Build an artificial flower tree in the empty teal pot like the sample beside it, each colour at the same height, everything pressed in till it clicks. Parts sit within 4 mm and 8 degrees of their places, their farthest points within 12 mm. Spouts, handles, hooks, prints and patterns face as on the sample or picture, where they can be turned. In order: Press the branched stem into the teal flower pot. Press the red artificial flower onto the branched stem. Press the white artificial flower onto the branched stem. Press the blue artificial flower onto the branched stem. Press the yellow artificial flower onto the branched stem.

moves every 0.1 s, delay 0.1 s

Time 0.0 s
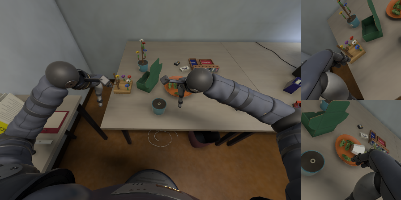C552 R538608340500600500512500599096t515488623i521606624m504606625r487607622l472604602e609579288 L450600336500600500488500401096t515512623i521394624m504394625r487393622l472396602e389598280

hold
R502498498 L500498499500502498500e494495497
R505496496 L499495497500505496500e486487492
R511491492 L498493495499508494500e482486487
R517487487 L498493495498511492500
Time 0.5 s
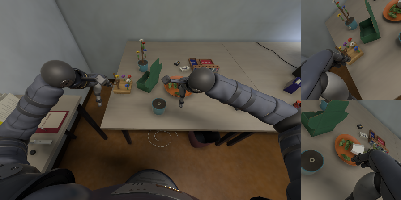C552 R540606338500600500512500599096t515488623i521606624m504606625r487607622l472604602e611578287 L450598335505600499481500402096t515512623i521394624m504394625r488393622l472396602e384594277

R523482481 L498493495497512490500
R529479478 L498493496497512490500
R530478477 L498493496497513490500
R528479479 L498493496496513490500
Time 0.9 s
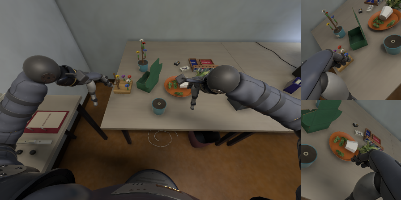C552 R551597329500600500512500599096t515488623i521606624m504606625r487607622l472604602e621574278 L449595333519598493464500407096t515512623i521394624m504394625r488393622l472396602e380594271

R523482482 L498493496496511492500
R518486486 L499493497497508494500
R513490490 L499496498498505496500
R509493493 L500498499
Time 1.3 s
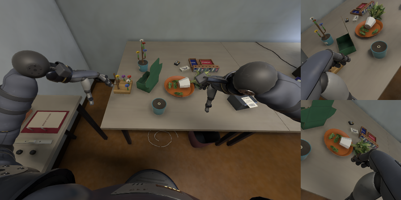C552 R559591323500600500512500599096t515488623i521606624m504606625r487607622l472604602e628569270 L449593331527595485452500412096t515512623i521394624m504394625r487393622l472396602e380594270

R505496496
L500500500
hold
R500500500
hold
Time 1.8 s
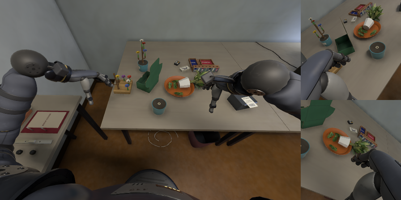C552 R561590322500600500512500599096t515488623i521606624m504606625r487607622l472604602e629569268 L449593331527595485452500412096t515512623i521394624m504394625r487393622l472396602e380594270

B500500503
B500500510
B500500521
L499500500 B500500532
R498500500 B500500542
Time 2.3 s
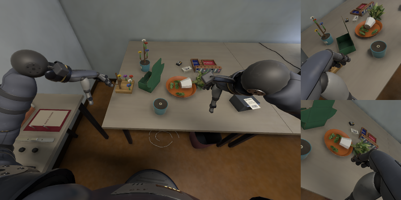C552 R561590322500600500512500599096t515488623i521606624m504606625r487607622l472604602e628569270 L449592331527595485452500412096t515512623i521394624m504394625r487393622l472396602e379594268

L498500499 B500500551
R499500500 B500500558
B500500565
B500500571
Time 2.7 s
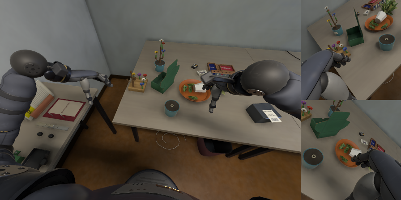C552 R560590322500600500512500599096t515488623i521606624m504606625r487607622l472604602e627569272 L449593331527595485452500412096t515512623i521394624m504394625r487393622l472396602e379594266

B500500576
R499499500 L499500500 B500500579
B500500581
R500500500 B500500582
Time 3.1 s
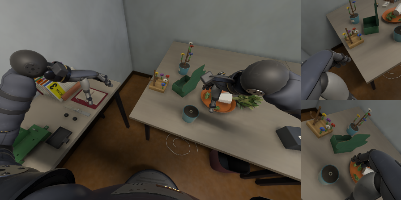C552 R560590322500600500512500599096t515488623i521606624m504606625r487607622l472604602e627569273 L448593331527595485452500412096t515512623i521394624m504394625r487393622l472396602e379594265

R500500500 B500500581
B500500578
B500500574
B500500569
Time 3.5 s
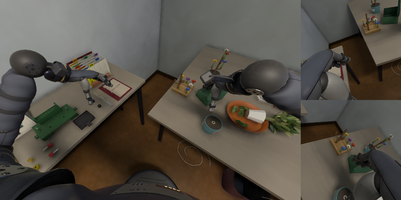C552 R560590322500600500512500599096t515488623i521606624m504606625r487607622l472604602e627569272 L448593331527595485452500412096t515512623i521394624m504394625r487393622l472396602e379594266

B500500564
R501500499 B500500556
B500500548
B500500538
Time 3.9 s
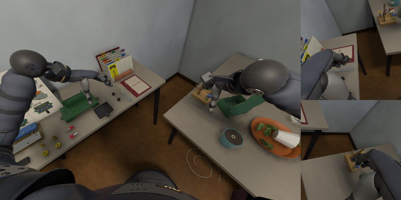C552 R560590322500600500512500599096t515488623i521606624m504606625r487607622l472604602e628569271 L448593331527595485452500412096t515512623i521394624m504394625r487393622l472396602e380594267

L502500500 B500500529
B500500518
B500500508
R502500499 L501499500
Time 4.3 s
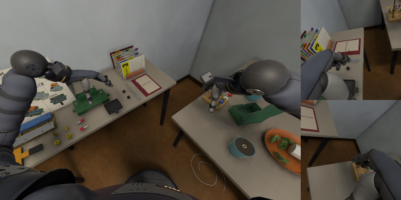C552 R560590322500600500512500599096t515488623i521606624m504606625r487607622l472604602e629569269 L449593331527595485452500412096t515512623i521394624m504394625r487393622l472396602e380594269

hold
hold
hold
hold
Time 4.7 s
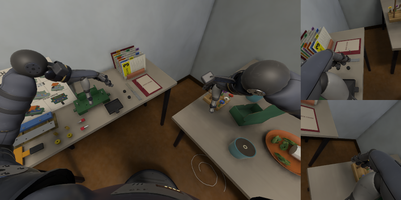C552 R561590322500600500512500599096t515488623i521606624m504606625r487607622l472604602e629569268 L449592331527595485452500412096t515512623i521394624m504394625r487393622l472396602e380594270

B502500500
B509500500
B519500499
B531500499
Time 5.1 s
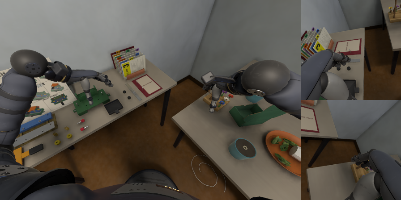C552 R561590322500600500512500599096t515488623i521606624m504606625r487607622l472604602e629569270 L449592331527595486452500412096t515512623i521394624m504394625r487393622l472396602e380594271

B541500498
B550500498
B556500497
B562500497
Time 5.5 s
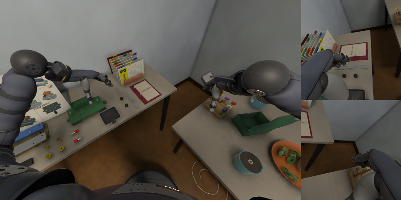C552 R561590322500600500512500599096t515488623i521606624m504606625r487607622l472604602e629569269 L449592331527595485452500412096t515512623i521394624m504394625r487393622l472396602e380594270

B566500497
B568500497
B568500497
B566500497
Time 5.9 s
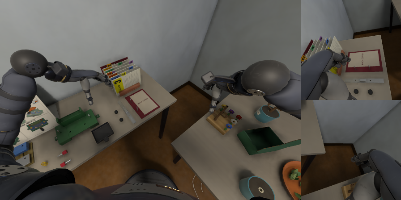C552 R561590322500600500512500599096t515488623i521606624m504606625r487607622l472604602e629569268 L449593331527595485452500412096t515512623i521394624m504394625r487393622l472396602e380594269

B563500497
B557500497
B550500497
B542500498
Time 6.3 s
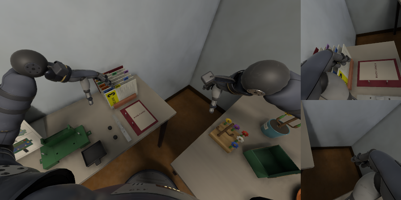C552 R561590322500600500512500599096t515488623i521606624m504606625r487607622l472604602e629568268 L449593331527595485452500412096t515512623i521394624m504394625r487393622l472396602e380594269

B532500498
B521500499
B510500500
B503500498
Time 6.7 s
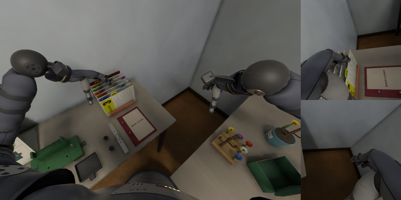C552 R561590322500600500512500599096t515488623i521606624m504606625r487607622l472604602e629568267 L449593331527595485452499412096t515512623i521394624m504394625r487393622l472396602e380594269

B500500494
B500500487
B500500479
B500500472
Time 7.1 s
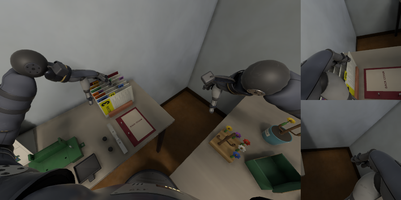C552 R561590322500600500512500599096t515488623i521606624m504606625r487607622l472604602e629569268 L449592331527595485452500412096t515512623i521394624m504394625r487393622l472396602e381594270

R502500500 L502500500 B500500465
B500500459
B500500453
R500500499 B500500448
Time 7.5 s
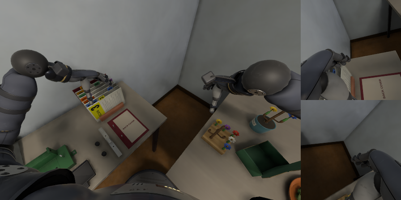C552 R561590322500600500512500599096t515488623i521606624m504606625r487607622l472604602e629568268 L449592331527595485452500412096t515512623i521394624m504394625r487393622l472396602e380594270

B500500443
B500500438
L501499500 B500500433
B500500429
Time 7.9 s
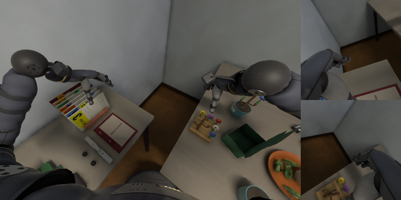C552 R561590322500600500512500599096t515488623i521606624m504606625r487607622l472604602e629568268 L449592331527595485452500412096t515512623i521394624m504394625r487393622l472396602e381594270

R501500500 B500500425
B500500422
L500500500 B500500419
B500500417
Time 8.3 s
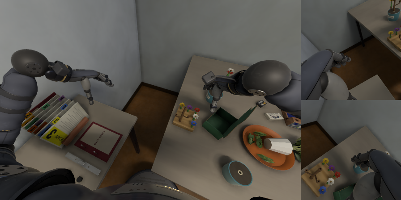C552 R561590322500600500512500599096t515488623i521606624m504606625r487607622l472604602e629568268 L449592331527595485452500412096t515512623i521394624m504394625r487393622l472396602e381594270

R500500499 B500500415
B500500414
B500500414
B500500414
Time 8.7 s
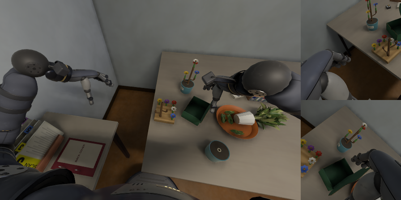C552 R561590322500600500512500599096t515488623i521606624m504606625r487607622l472604602e629568268 L449592331527595485452500412096t515512623i521394624m504394625r487393622l472396602e380594270

B500500414
B500500414
B500500416
B500500419
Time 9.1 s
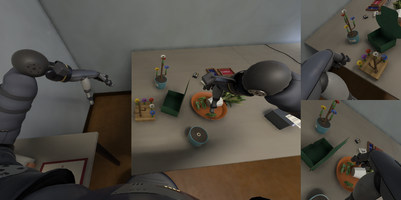C552 R561590322500600500512500599096t515488623i521606624m504606625r487607622l472604602e629568268 L449592331527595485452500412096t515512623i521394624m504394625r487393622l472396602e380594270

B500500422
B500500424
B500500428
B500500432
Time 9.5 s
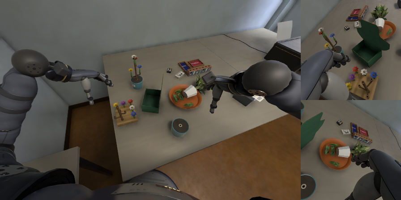C552 R561590322500600500512500599096t515488623i521606624m504606625r487607622l472604602e629568268 L449592331527595485452500412096t515512623i521394624m504394625r487393622l472396602e380594270

B500500437
B501500442
B501500448
B500500453
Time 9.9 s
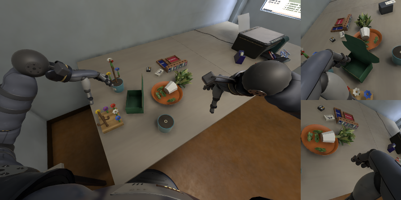C552 R561590322500600500512500599096t515488623i521606624m504606625r487607622l472604602e629568268 L449592331527595485452500412096t515512623i521394624m504394625r487393622l472396602e380594270

L499500500 B499500459
R499499500 B500500465
B500500471
L499500500 B500500478
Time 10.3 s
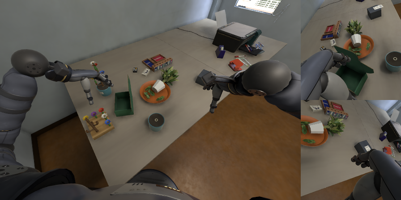C552 R561590322500600500512500599096t515488623i521606624m504606625r487607622l472604602e629568268 L449592331527595485452500412096t515512623i521394624m504394625r487393622l472396602e380594270

B500500485
R499500500 L499500499 B500500492
hold
hold
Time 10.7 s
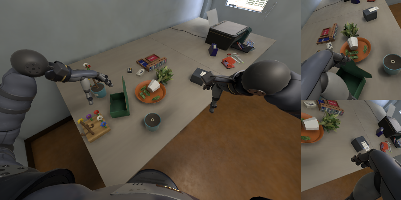C552 R561590322500600500512500599096t515488623i521606624m504606625r487607622l472604602e629569268 L449592331527595485452500412096t515512623i521394624m504394625r487393622l472396602e380594270

hold
hold
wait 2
Li498500500m500512501r500507501l500501501
Li496500500m500543488r500533498l501518507
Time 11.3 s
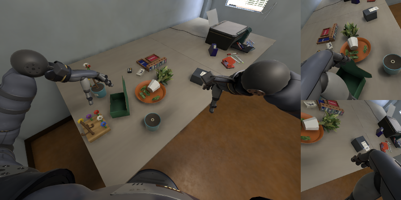C552 R561590322500600500512500599096t515488623i521606624m504606625r487607622l472604602e629569268 L449592331527595485452500412096t515512623i521394624m504394625r488393622l472396602e380594270

Li495500500m501559464r501561474l505549500
Lm502545454r502555453l507563474
Li498500500m502520465r500531451l505544454
Lr501508469l501517459
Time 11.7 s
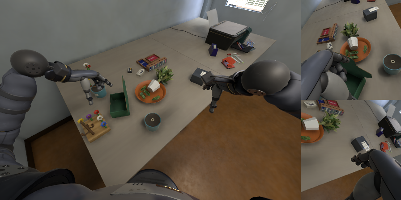C552 R561590322500600500512500599096t515488623i521606624m504606625r487607622l472604602e629569268 L449592331527595485452500412072t515512623i516396624m505454586r488457587l478455592e380594270

Lm501502493l500500479
Lm500501495r501500495l501500496
L498501500t500493501i500507501l501499497
L493505500500501500500t500488501i500511501
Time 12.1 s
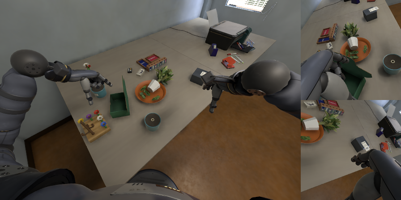C552 R561590322500600500512500599096t515488623i521606624m504606625r487607622l472604602e629569268 L449592331527595485452500412071t515512623i516395624m506457575r490460567l479462562e380594269

L487509500499504499500t500487501i500512501
L481513500498509497500t500487500i500513500
L477516500497514496500t500487500i500514500
L476517501497516495500t500487500i500513500
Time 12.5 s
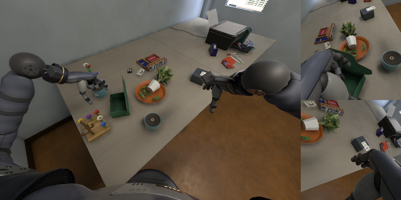C552 R561590322500600500512500599096t515488623i521606624m504606625r487607622l472604602e629569268 L443597331528594481444500417047t515496624i516411625m506457574r490460566l479461559e379596264

L477516502496517495500t500487500i500512500
L478516502496517496500t500496500i500504500
L479517501496517496500t501483497i501517497m500500498r500500498l500500498
L480518500496517496500t500498500i500502500m500499500r499500500l500501500
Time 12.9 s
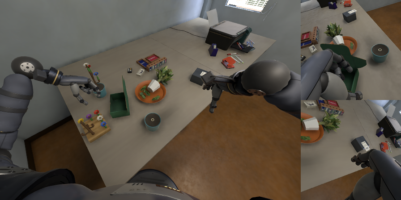C552 R561590322500600500512500599096t515488623i521606624m504606625r487607622l472604602e629569268 L433604331528591469425500433028t515484624i516424625m506457574r490460566l479461559e380597265

L481518501495517497500t500501500m500500501r500500501l500500501
L481519502495517498500t499504501i499494501e500491515
L482520502495518498500e498487516
L482520501494517498500e500488517
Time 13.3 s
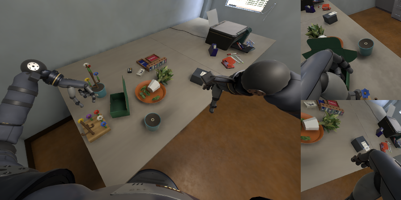C552 R561590322500600500512500599096t515488623i521606624m504606625r487607622l472604602e629569268 L424612331523587455411500454024t515481624i515426625m506457574r490460566l479461560e381594271

L484521499494517498500e503491518
L485522496495517498500e504493517
L488523493495515499500e503495512
L493524490496511499500e499495504
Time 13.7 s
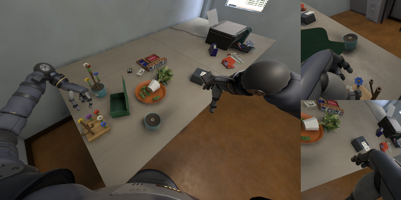C552 R561590322500600500512500599096t515488623i521606624m504606625r487607622l472604602e629569268 L417621330513582444402500478024t515480624i515426625m506457575r490460566l479461560e382591277

L496521489498507500500e496495498
L498514490e495496494
L500508493e496497494
Le497498497
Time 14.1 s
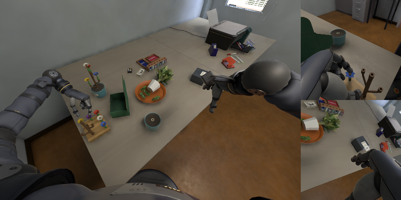C552 R561590322500600500512500599096t515488623i521606624m504606625r487607622l472604602e629568268 L415629325508580440401500487024t515480624i515426625m506457575r490460566l479461560e380589276

hold
hold
L500500500
L500501497t500495500i500504500
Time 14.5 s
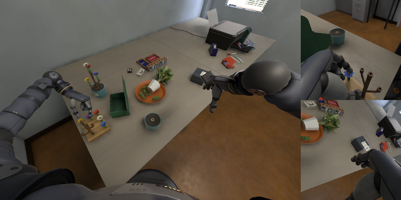C552 R561590322500600500512500599096t515488623i521606624m504606625r487607622l472604602e629568268 L416629325508580441401500487024t515480624i515426625m506457575r490460566l479461560e380589276

L501502492
L503504487t500495500e491491489
L503506481t500496500i500504500e487486485
L503505480t500497500
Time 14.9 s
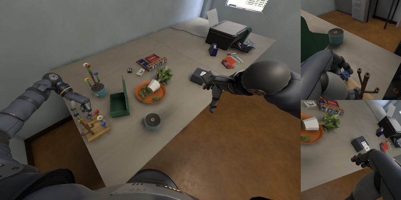C552 R561590322500600500512500599096t515488623i521606624m504606625r487607622l472604602e629569268 L416631321508580441401500487017t515475624i515429625m506457575r490460566l479461560e377586271

L502504484t500497500i500503500
L501502491t500496500i500504500
L501501496
Lt500496500i500504500
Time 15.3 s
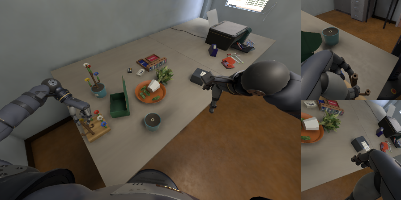C552 R561590322500600500512500599096t515488623i521606624m504606625r487607622l472604602e629569268 L417632315508580441401500487011t515471624i516433625m506457575r490460566l479461560e374584268

Lt500496500i500504500
Li500504500
Lt500496500i500504500
Lt500496500i500504500
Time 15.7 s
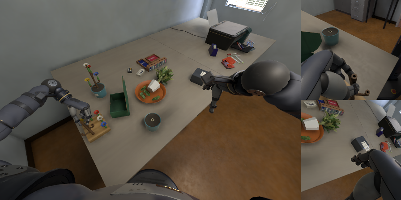C552 R561590322500600500512500599096t515488623i521606624m504606625r487607622l472604602e629569268 L417632315508580441401500486005t515467624i516438625m506457575r490460566l479461560e374584268

Lt500496500i500504500
Lt499496500i500504500
Lt500498499i500503499
Lt500493497i501507497m500500498r500500498l500500498
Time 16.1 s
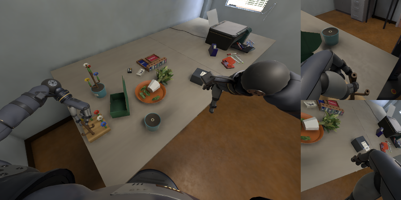C552 R561590322500600500512500599096t515488623i521606624m504606625r487607622l472604602e629569268 L417632315508580441401500486000t515464625i516441626m506457575r490460566l479461560e374584268

Lt501488495i502512495m500500497r500500497
Lt501486495i502513495l501500497
Lt502487496i502512496m500500497r500500497
Lm500500497r500500497l501499497
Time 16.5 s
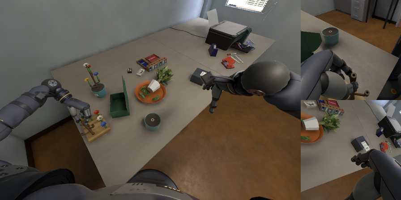C552 R561590322500600500512500599096t515488623i521606624m504606625r487607622l472604602e629569268 L417632315508580441401500486000t515463624i516442625m506457572r490460563l479461557e374584268

L500497500m500500497
L500491500m500500497r500500497l500500498
L500481500m500500497l500500498
L501470500m500500497r500500497l500500498
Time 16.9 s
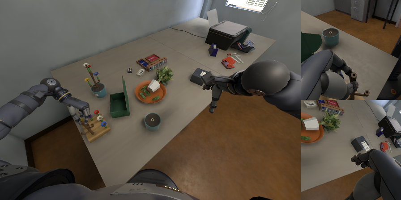C552 R561590322500600500512500599096t515488623i521606624m504606625r487607622l472604602e629569268 L417628315508580441401500486000t515463624i516442625m506456568r491460560l479460554e374583267

L506461500500499500500
L514454501500497500500m500500497r499499498l500499498
L521452502499493500500
L524454503499488500500
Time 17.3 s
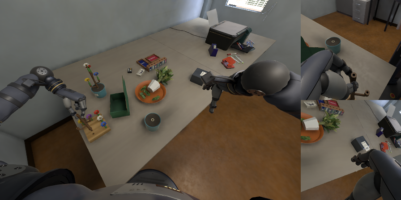C552 R561590322500600500512500599096t515488623i521606624m504606625r487607622l472604602e629569268 L422610316511580441402500482000t515463624i516442625m506456565r490459557l479459552e371577267

L523460503500484499500m500499498r500499499l500499499
L522465502500482499500
L521469502500481499500
L522470503500481500500r500498499
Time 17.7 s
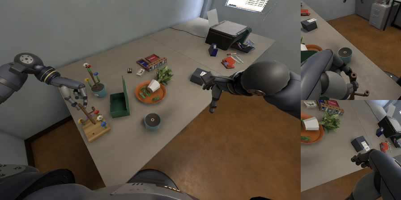C552 R561590322500600500512500599096t515488623i521606624m504606625r487607622l472604602e629569268 L433594317525580446409500458000t515463624i516442625m507455563r490458556l478458551e368568263

L522471504500481500500
L523472505500481499500
L524473506500481499500
L526475508500482500500
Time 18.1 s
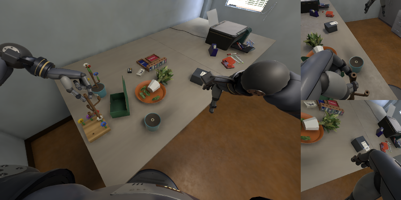C552 R561590322500600500512500599096t515488623i521606624m504606625r487607622l472604602e629569268 L443582319539580455424500434000t515463624i516442625m507455563r490457556l478458551e365557259

L527478510500482500500
L529483513500481500500
L530489515500481500500
L531494517500481499500
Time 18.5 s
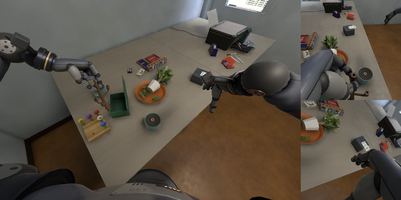C552 R561590322500600500512500599096t515488623i521606624m504606625r487607622l472604602e629569268 L456575325549580467445500417000t515463624i516442625m507455563r490457556l478458551e368564265

L532499517500481499500
L533503516500481500500
L533506515500480500500
L533508515500480500500
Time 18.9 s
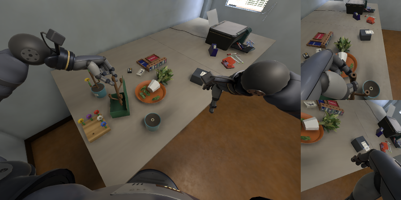C552 R561590322500600500512500599096t515488623i521606624m504606625r487607622l472604602e629569268 L470576332557580482470500405000t515463624i516442625m507455563r490457556l478458551e374572277

L533510513500481500500
L533511512500481500500
L533513511500481500500
L533514509501481500500
